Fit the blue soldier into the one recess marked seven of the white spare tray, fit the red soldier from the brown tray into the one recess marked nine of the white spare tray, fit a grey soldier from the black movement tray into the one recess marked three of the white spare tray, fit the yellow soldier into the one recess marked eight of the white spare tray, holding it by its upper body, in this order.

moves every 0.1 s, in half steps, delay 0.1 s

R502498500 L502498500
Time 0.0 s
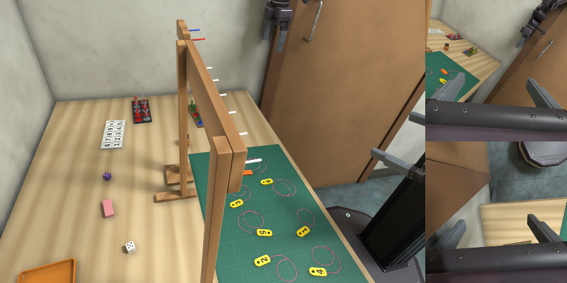C539 R558580486500600500525500403110e607452493 L598576356448516584574460554110e697527271

B502499502
B509498507
B518496514
B527494520
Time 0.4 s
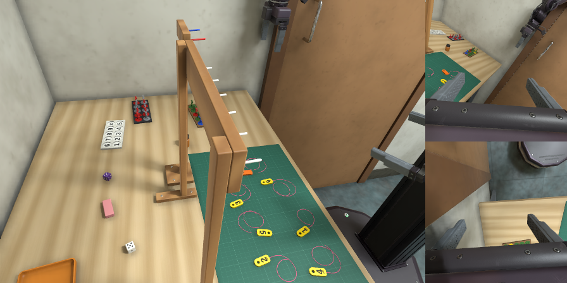C539 R553580484500600500527500404110e600452491 L596575354446516583573460555110e696527272

B535492526
L496502499 B541491532
B546490536
B550489538
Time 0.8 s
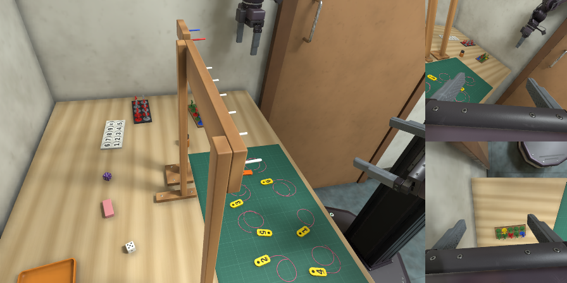C539 R526580471500600500536500407110e573452483 L580576346439517577568460562110e689527273

B552489539
B552489540
B550489539
B548489538
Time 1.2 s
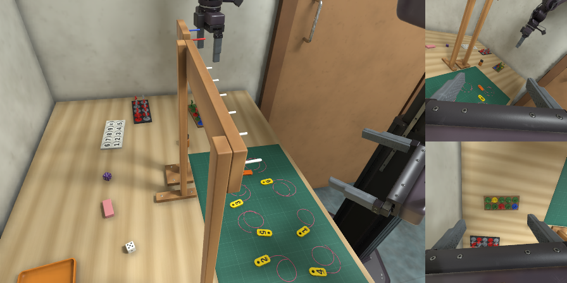C539 R494581451501600500547500412110e540452469 L563576333430517569560460570110e680527274

B544491534
B538492529
B531493524
B523494518
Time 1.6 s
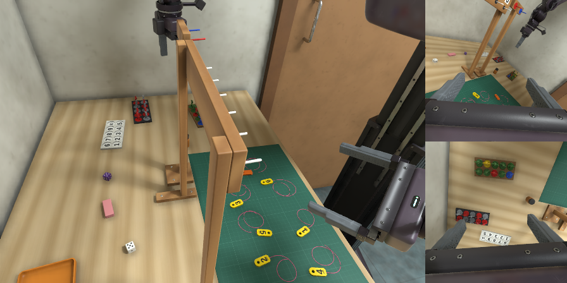C539 R471581432501600500555500416110e516452455 L551576321424517563553460575110e673526274

B514496511
hold
hold
hold
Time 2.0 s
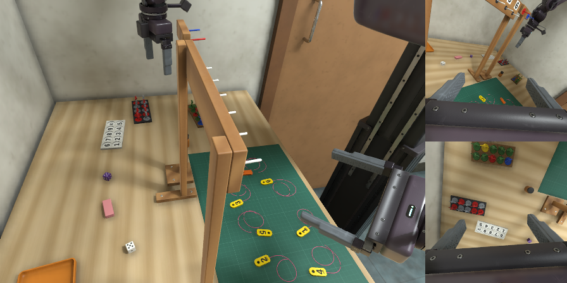C539 R467580429500600500556500417110e511452452 L549576320423516561552460576110e672526274

hold
hold
hold
hold
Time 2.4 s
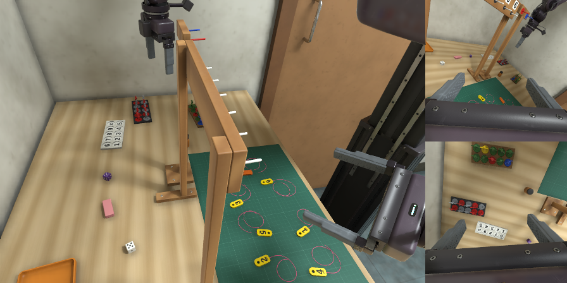C539 R467580428500600500556500417110e510452452 L549576319423516561551460576110e671527274

hold
hold
hold
R510504500497494506460
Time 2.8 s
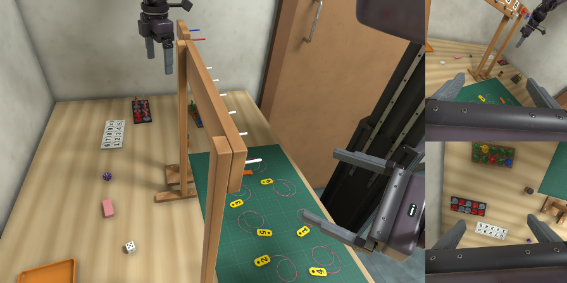C539 R467580429500600500556500417110e511452452 L549576320423516561551460576110e671527274

R516512501494488511460
R524520504493482517460
R530526505492478521500
R536534502492472525460
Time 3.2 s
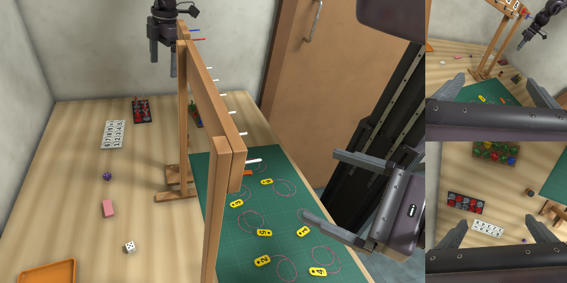C539 R472585429489599494566503425089e514452457 L549576319423516561551460576110e671527274

R541542499493466529460
R545552496496462534460
R548558494502460537460e490550521
R548562492512458537468
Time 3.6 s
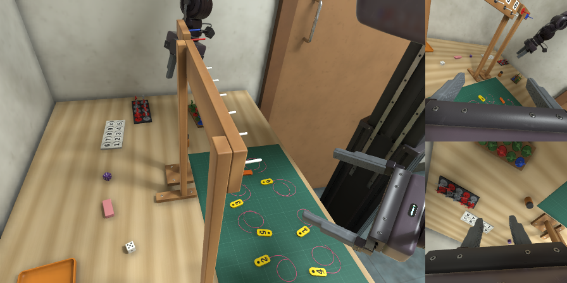C539 R481596428469594486582519446031e515459462 L549576319423516561551460576110e671527274

R548562492523458532500
R544556492532460526500
R540548493539462519500
R535540496545466512500
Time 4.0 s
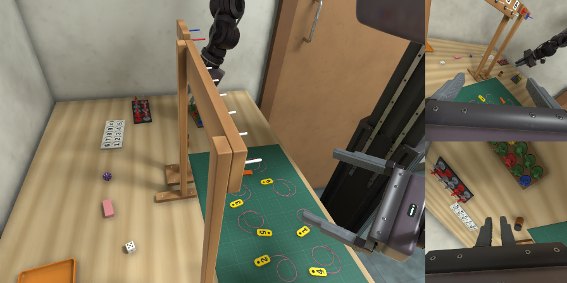C539 R490609427454588494587544480014e516480471 L549576319423517561551460576110e671527274

R533530500548468506500
R531520499551470501500
R531514499553474497500
R530510501554478493500
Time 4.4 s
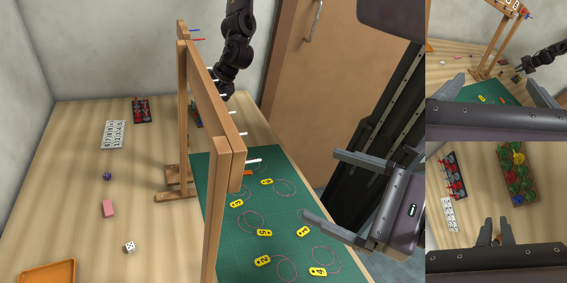C539 R496614427451586517587546517014e528501478 L549576319423516561551460576110e671527274

R530506501553480489500
R528502501551478487500
R526500501546478484500
R524502502538480480500
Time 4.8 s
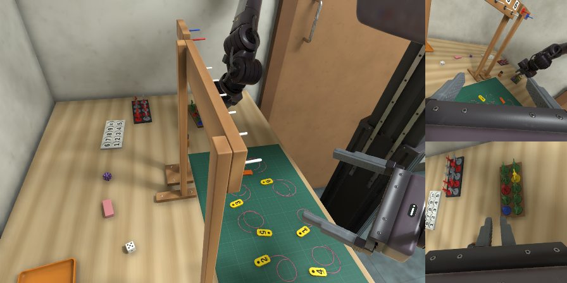C539 R502615427455580540585525546014e538520476 L549576319423516561551460576110e671527274

R521502508529482477500
R514502511520486477500
R510502512514490478500
R507502507509494483500
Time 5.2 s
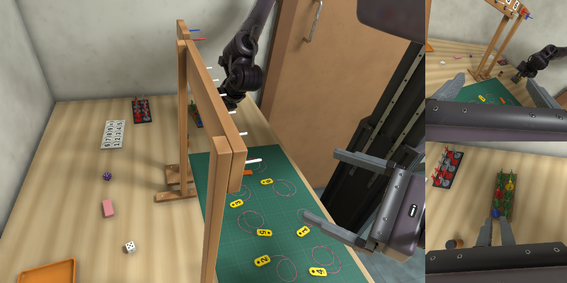C539 R505616428464579549581501558014e551531474 L549576319423516561551460576110e671527274

R505502505506496489500
R502500502503498494500
hold
hold
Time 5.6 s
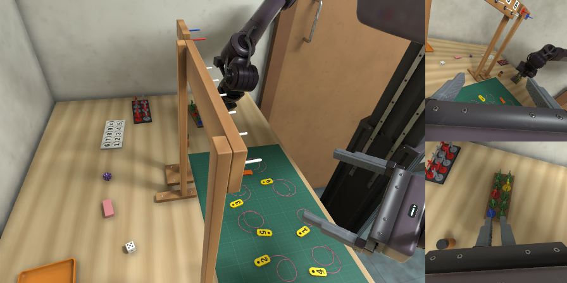C539 R506616429467580551580495560014e556534472 L549576319423516561551460576110e671527274

hold
R502500500
R497500504
R488502512500498500500
R480506519500496500500
R476510522500494500500
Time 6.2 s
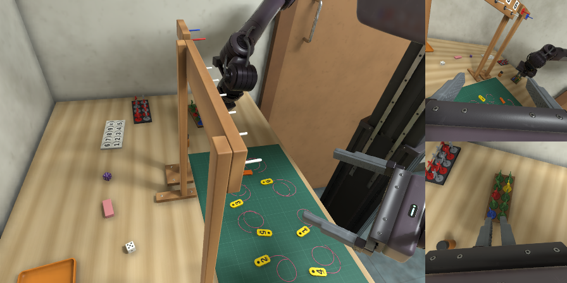C539 R504617431467579551580495560014e554532473 L549576319423516561551460576110e671527274

R476518518498494500500
R481528515498492500500
R488534512500494500500
R493532507
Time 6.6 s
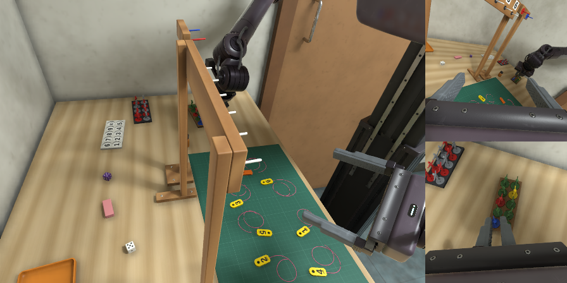C539 R499622434464580549576495564014e544528474 L549576319423516561551460576110e671527274

R500528502
R504524501
R502518502
R502512500
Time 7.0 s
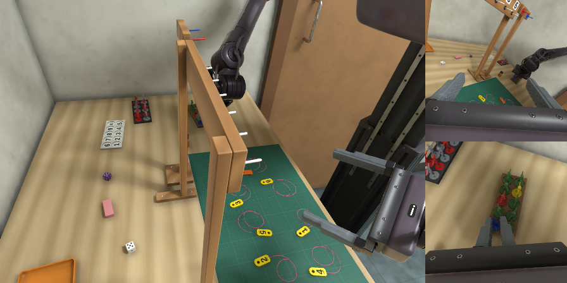C539 R499628435464580549576495564014e540528472 L549576319423516561551460576110e671527274

R502506500500498500500
hold
hold
hold
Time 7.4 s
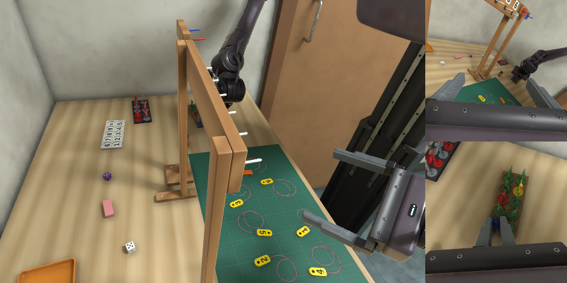C539 R498629435464580549576495565014e540528472 L549576319423516561551460576110e671527274

R502500500500500500495
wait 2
R502498500
hold
R502498500500500500497
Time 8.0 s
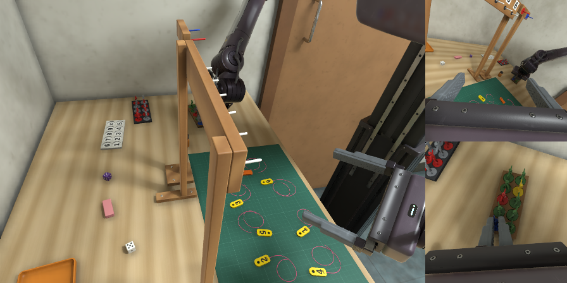C539 R498629435464580549576495565007e540528472 L549576319423516561551460576110e671527274

hold
hold
R502494500500500500504
R502486500
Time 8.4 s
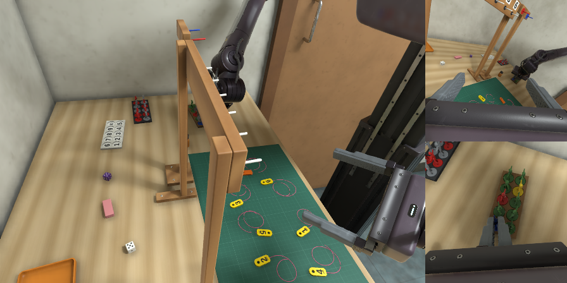C539 R498629435464580549576494565006e540528472 L549576319423516561551460576110e671527274

R502474500
R502462500
R492452497
R472448489500496500500
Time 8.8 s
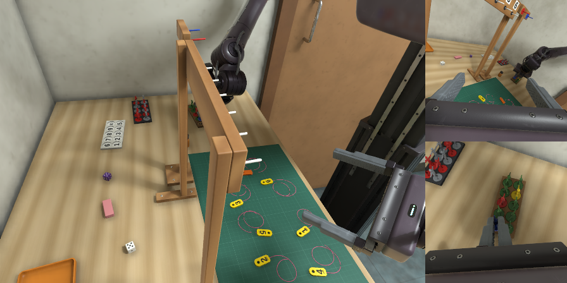C539 R498621434464580548576495565006e545528474 L549576319423516561552460576110e671527274

R448450483500492498500
R427458475501488496500
R414466470499484494500
R406474469497482493500
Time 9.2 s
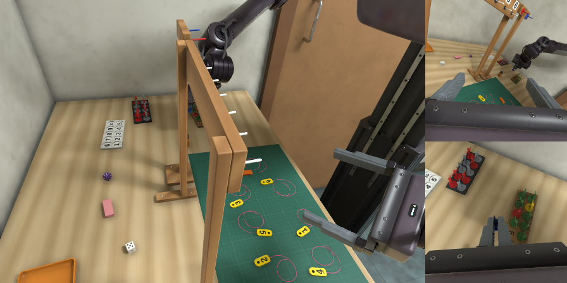C539 R483612429463581545569492572006e549536469 L549576319423516561551460576110e671527274

R404484471495482493500e464526461
R402490470493480493500
R402496470493480495500
R402500468494480497500
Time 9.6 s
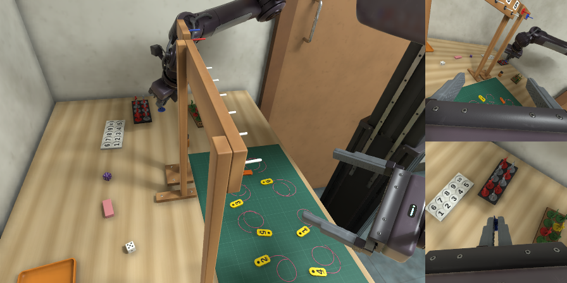C539 R461610423462585536558492581006e538540461 L549576319423516561551460576110e671527274

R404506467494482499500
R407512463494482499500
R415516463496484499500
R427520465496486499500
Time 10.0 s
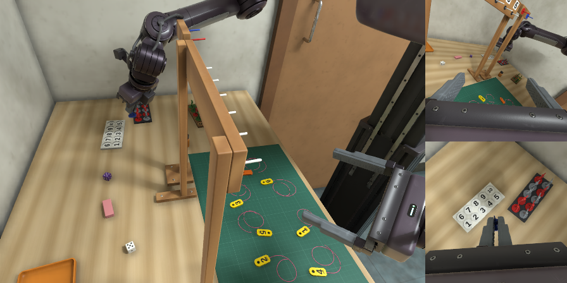C539 R440613415459587528546493588006e524537452 L549576319423517561551460576110e671527274

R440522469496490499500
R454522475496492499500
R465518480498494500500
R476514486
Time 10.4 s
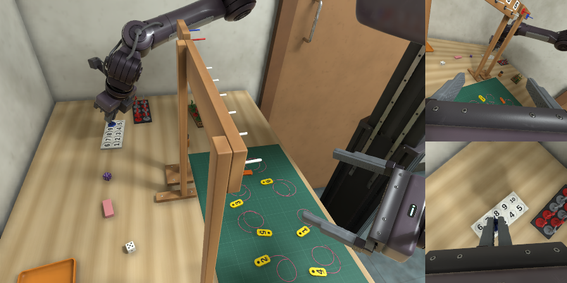C539 R428618409459588524540494591006e517537443 L549576319423516561551460576110e671527274

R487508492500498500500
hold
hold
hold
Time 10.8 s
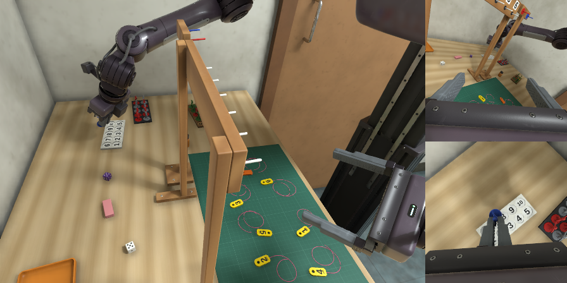C539 R426619407459588523540494592006e516537441 L549576319423516561551460576110e671527274

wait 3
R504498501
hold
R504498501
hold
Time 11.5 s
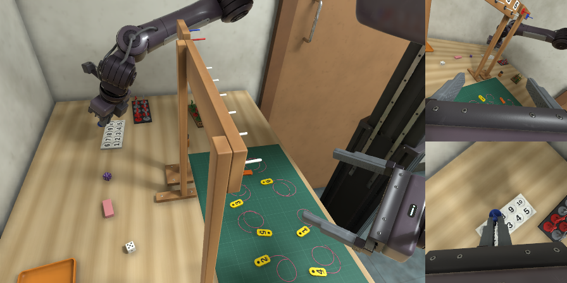C539 R427619408459588523540494592006e516537441 L549576319423516561551460576110e671527274

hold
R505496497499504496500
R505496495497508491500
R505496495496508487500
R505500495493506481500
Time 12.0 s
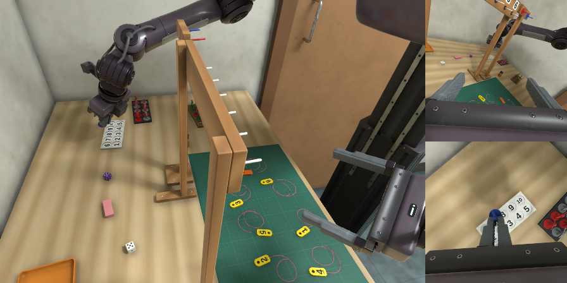C539 R427619407464590523543494590006e515537437 L549576319423516561551460576110e671527274

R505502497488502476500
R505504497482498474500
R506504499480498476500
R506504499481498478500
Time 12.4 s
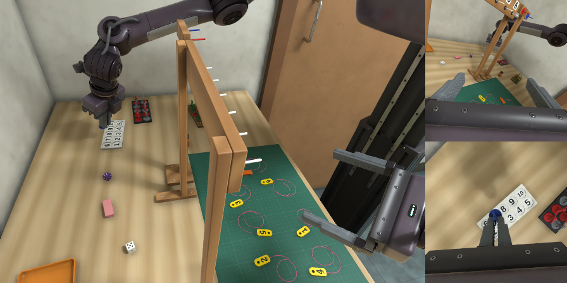C539 R428620406481597514542495590006e510535430 L549576319423516561551460576110e671527274

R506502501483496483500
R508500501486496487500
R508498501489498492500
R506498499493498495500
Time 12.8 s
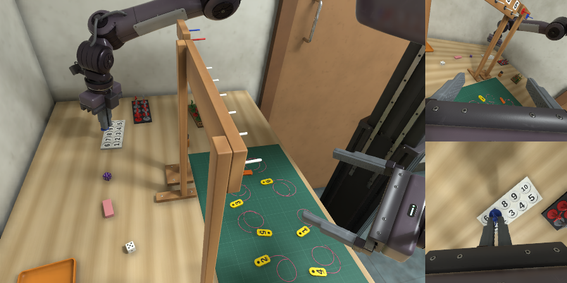C539 R429621406492600502540501592006e506530426 L549576319423516561551460576110e671527274

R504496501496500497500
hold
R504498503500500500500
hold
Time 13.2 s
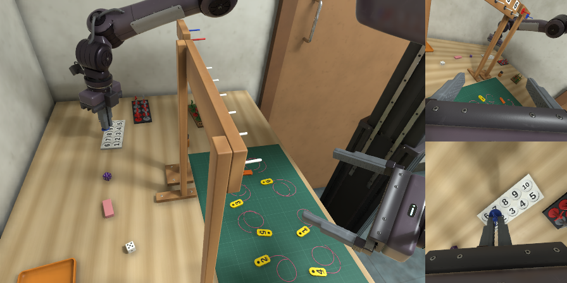C539 R429621406495600499540503592006e505529425 L549576319423516561551460576110e671527274

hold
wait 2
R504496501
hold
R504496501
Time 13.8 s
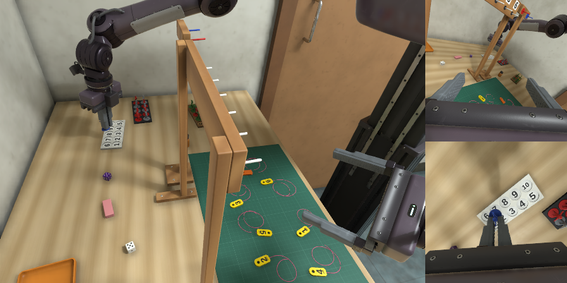C539 R429621406495600499540503592006e505529425 L549576319423516561551460576110e671527274

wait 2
R502508498
R503520496
R505526495
R505528497
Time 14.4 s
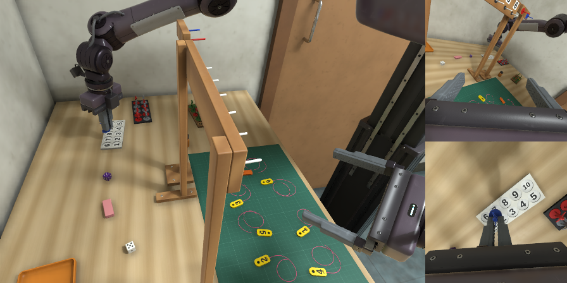C539 R429624406495600499540503592006e504529422 L549576319423516561551460576110e671527274

R506524499
R506516499e502504488
R504510499e502504490
R504506501e500502490
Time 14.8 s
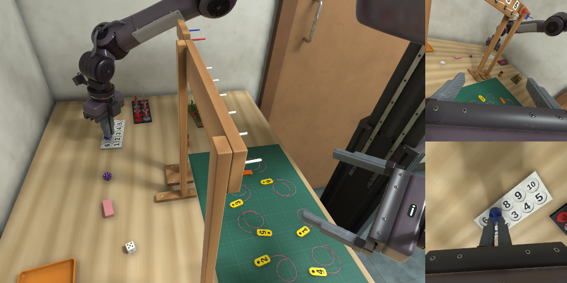C539 R430630405495600499540503592006e504529420 L549576319423516561551460576110e671527274

R500502502e499498492
R500500502502500502500e501502496
R500500502503500509500e514518513
R504500503505500515500
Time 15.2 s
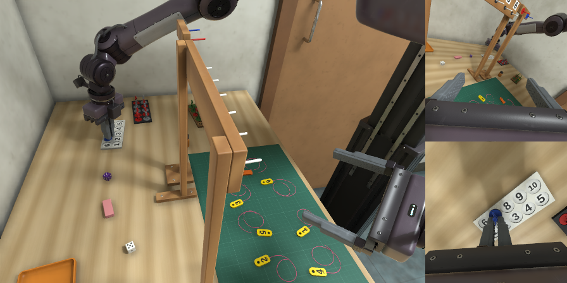C539 R429631405493600500540503592006e506531421 L549576319423516561551460576110e671527274

R506502501507500518500
R506504499507502518500
R506502499506502513500
R504500499
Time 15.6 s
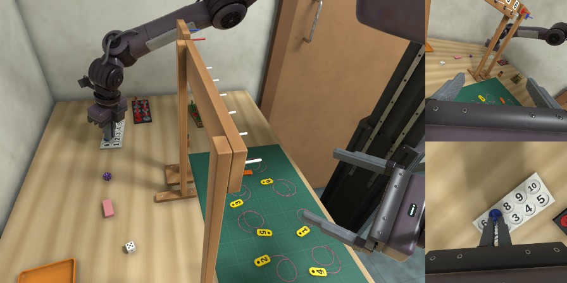C539 R429632406481598505540503592006e513538428 L549576320423516561552460576110e671526274

hold
hold
hold
hold
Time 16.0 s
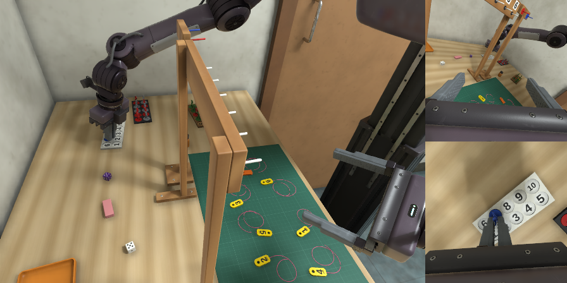C539 R429632405480598506540503592006e513538428 L549576319423516561551460576110e671527274

R502500500498498500510
R502500500498498500509
R502500500500500500500
hold
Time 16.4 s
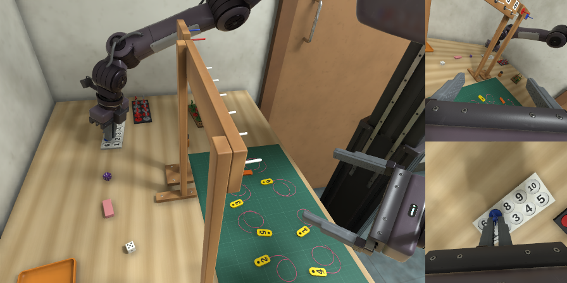C539 R429632405480598505539503592016e513538428 L549576319423516561551460576110e671527274

hold
R504496501
R504492501
R504484503
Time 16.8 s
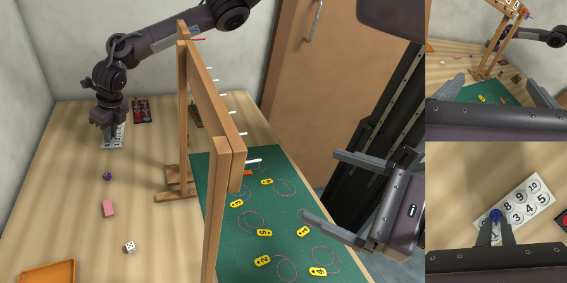C539 R429632405480598505540503592015e513538429 L549576319423516561551460576110e671526274

R504472503
R506462503502502500500
R511460508505506505500
R522464514510510510500
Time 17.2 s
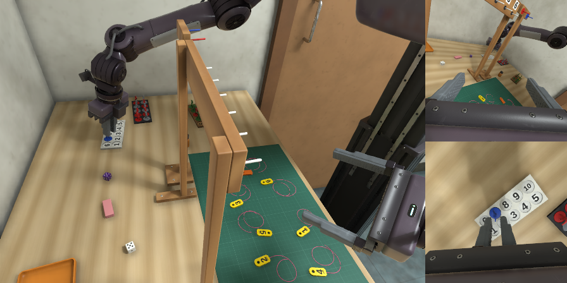C539 R430625406478597508541502591015e516539433 L549576319423516561551460576110e671526274

R531468520516514511500
R536470525520520514500
R546472528520522516500
R555474532520524516500
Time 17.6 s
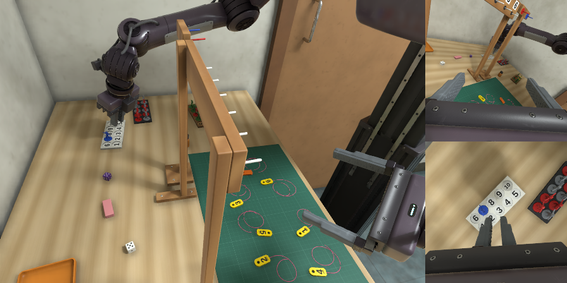C539 R438618411471593524553495584015e523542442 L549576319423516561552460576110e671527274

R564476538518526515500
R574482542516528513500
R581488547512532510500
R587492548509534508500
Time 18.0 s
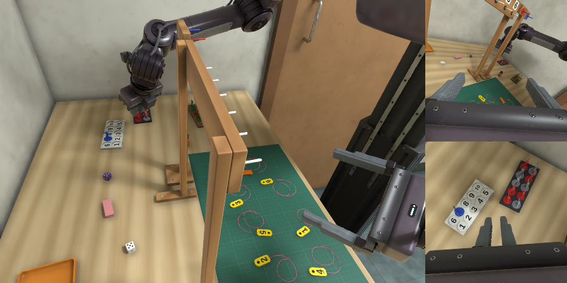C539 R453614420468586541571493570015e535545450 L549576319423516561552460576110e671527274

R589496546507534505500
R589498546507536505500
R589502546505536505500
R588508544506534503500
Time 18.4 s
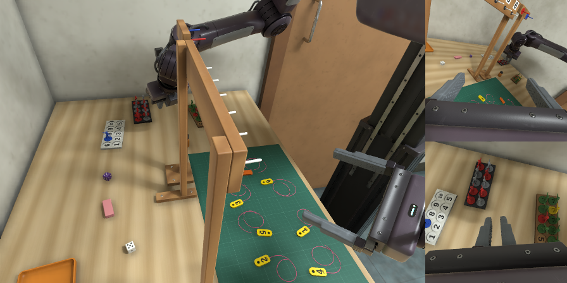C539 R475614432478582553589494546015e551549454 L549576319423516561552460576110e671527274

R582514541504532503500
R573518535504530503500
R562522529504526503500
R551522523504520501500
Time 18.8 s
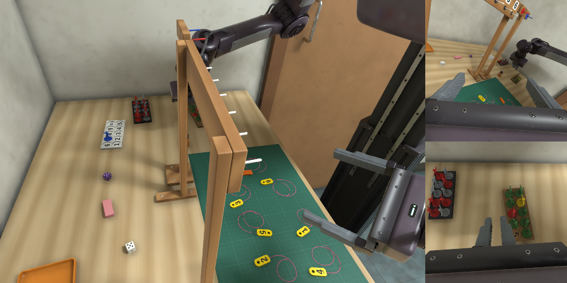C539 R488617438487581558596495528015e561549457 L549576319423516561552460576110e671527274

R542518518502514500500
R530514512502510500500
R519510507502506500500
R507504505500504500500
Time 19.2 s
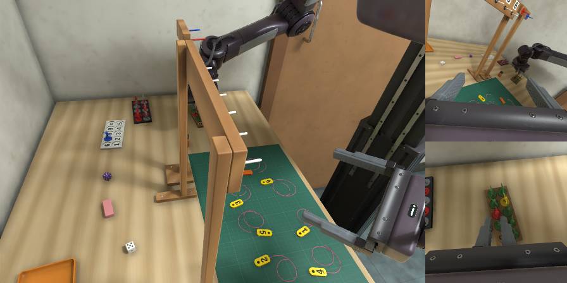C539 R495621441492579560598495520015e564548458 L549576319423516561551460576110e671527274

R502500502
R502498500
hold
R501500506
R499502516
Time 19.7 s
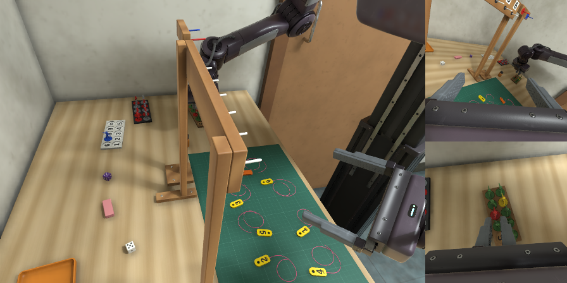C539 R495621441492580560598495519015e565548458 L549576319423516561551460576110e671527274

R497506526500502500500
R497512530500504500500
R498518524500504500500
R500522514500504500500
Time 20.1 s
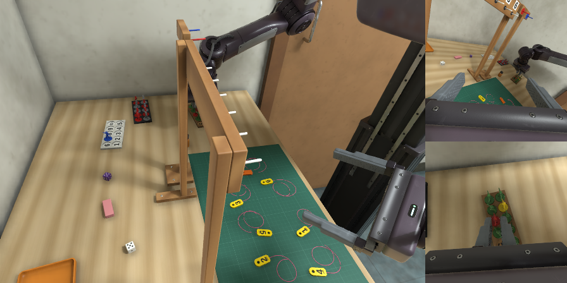C539 R494623446494580560598495517015e564547460 L549576319423516561551460576110e671527274

R499522506
R502520502
R502516500
R502512500
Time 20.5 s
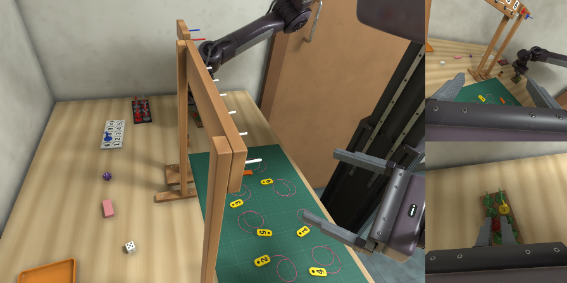C539 R494628448495580560599495516015e561546460 L549576319423516561551460576110e671527274

R502506500500500502495
hold
hold
hold
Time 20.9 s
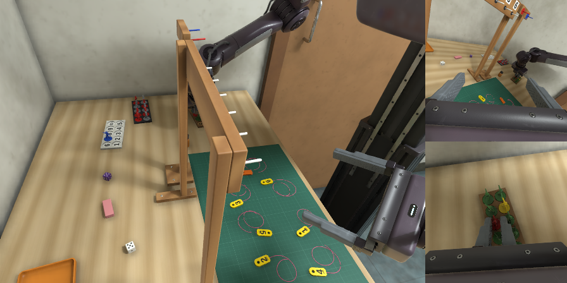C539 R494629448494580560599495516015e560546461 L549576319423516561551460576110e671527274

R500500500500500500497
hold
R502498500500500500497
hold
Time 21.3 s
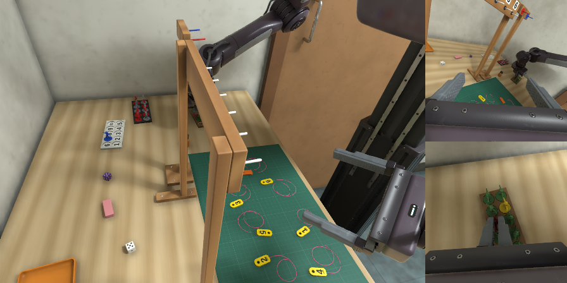C539 R494629448494580560599495516006e560546461 L549576319423516561551460576110e671527274

R502494500
R500486500500500500504
R502474500
R502462500
